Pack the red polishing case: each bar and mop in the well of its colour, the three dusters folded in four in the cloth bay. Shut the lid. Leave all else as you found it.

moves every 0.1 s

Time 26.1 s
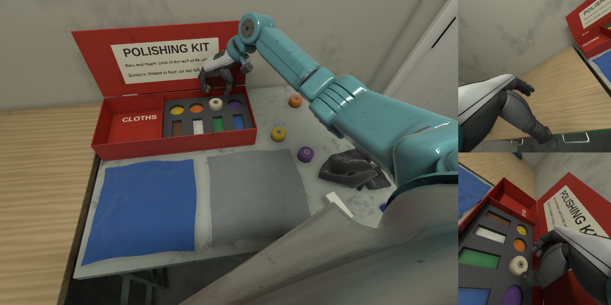C555 R492614390499600501404499530047t515516624i521578625m504578625e555575327 L367549229500600500552500415096t515512623i521394624m504394625e403518142 E469554

R539488506500507500500t500498500i500502500m500502500
R546497509499509500500
R547499510499509500500t500498500i500502500m500502500
R546499510500508500500
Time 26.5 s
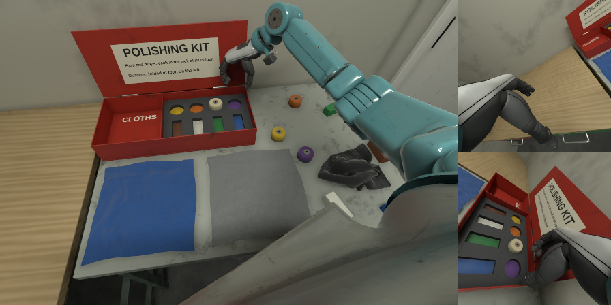C555 R509611393500600500408500540051t515514624i521580625m504580625e567574326 L367549229500600500552500415096t515512623i521394624m504394625e403518142 E469554

R547500511500508499500t500498500i500502500m500502500
R547500510500508499500
R547500510500508500500t500498500i500502500m500502500
R547500510500508500500
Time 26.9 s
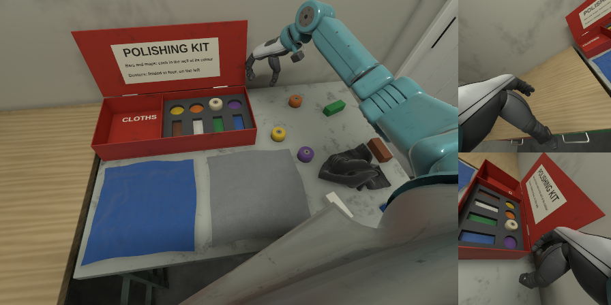C555 R528610398500600501414500550055t515512624i521582625m504582625e578573323 L367549229500600500552500415096t515512623i521394624m504394625e403518142 E469554

R547500510500509500500t500498500i500502500m500502500
R546500510500509500500
R546501510500508500500t500498500i500502500m500502500
R545508510500508499500
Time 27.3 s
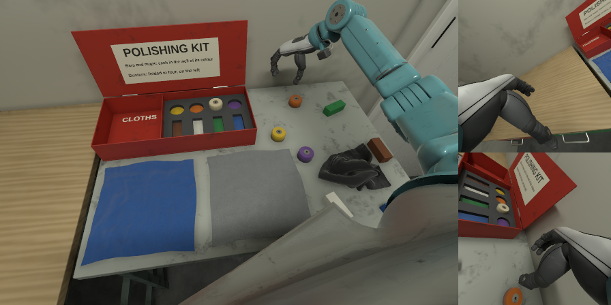C555 R548611402500600500421500561058t515510624i522584625m504584625e585571321 L367549229500600500552500415096t515512623i521394624m504394625e403518142 E469554

R541516509500508499500
R528529506
R515539504500502500500
R505542502
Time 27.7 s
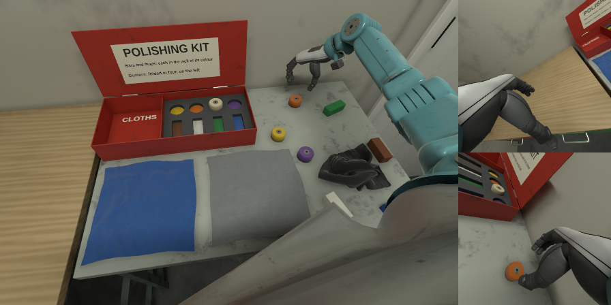C555 R560621405500600500425500566060t515510624i522584625m504585625e585572321 L367549229500600500552500415096t515512623i521394624m504394625e403518142 E469554

R501538501
R500530500
R500523500
R500515500
